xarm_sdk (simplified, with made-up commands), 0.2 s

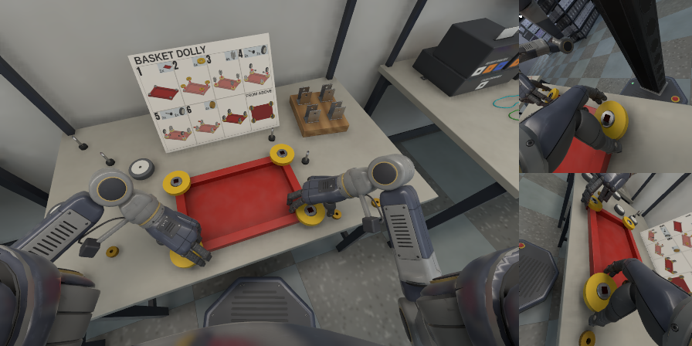R 340 -140 39, 0 0 -100, 19 98 0, 89, tips 15 -6 124, 24 98 126, 6 99 125, -10 40 63, -22 39 58. L 232 182 40, -1 0 -100, 44 90 0, 89, tips 15 5 124, 24 -99 125, 7 -99 126, -10 -40 64, -22 -40 57. Base. Head 0 57. Camera 102 1 597, 54 0 -84, 0 -100 0
right.set_servo_cartesian([339.6, -140.4, 38.7, -179.8, 0.2, 168.8])
right.set_gripper_position(792)
right.move_thumb(14.8, -5.6, 124.3)
right.move_index(24.0, 98.5, 125.6)
right.move_middle(6.3, 99.2, 125.3)
right.move_ring(-10.3, 40.4, 63.5)
right.move_little(-21.6, 39.0, 57.8)
left.set_servo_cartesian([231.6, 182.2, 40.2, -179.8, -0.7, 153.6])
left.set_gripper_position(788)
left.move_thumb(14.6, 5.1, 124.3)
left.move_index(23.5, -98.9, 125.5)
left.move_middle(6.6, -98.8, 125.6)
left.move_ring(-10.2, -40.5, 63.9)
left.move_little(-21.8, -39.7, 57.1)
base.move(0.0, 0.0, 0.0)
head.move(0.1, 57.2)

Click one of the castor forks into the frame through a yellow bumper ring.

right.set_servo_cartesian([339.6, -140.3, 38.9, -179.8, 0.2, 168.8])
right.set_gripper_position(793)
right.move_thumb(15.0, -5.8, 124.3)
right.move_middle(6.3, 99.0, 125.3)
right.move_ring(-10.3, 40.4, 65.0)
right.move_little(-20.6, 39.0, 59.8)
left.set_servo_cartesian([231.7, 182.2, 40.3, -179.8, -0.7, 153.6])
left.set_gripper_position(787)
left.move_thumb(14.7, 5.0, 124.3)
left.move_index(23.5, -98.4, 125.5)
left.move_middle(6.5, -99.0, 125.6)
left.move_ring(-10.3, -40.1, 65.3)
left.move_little(-21.0, -38.8, 59.4)
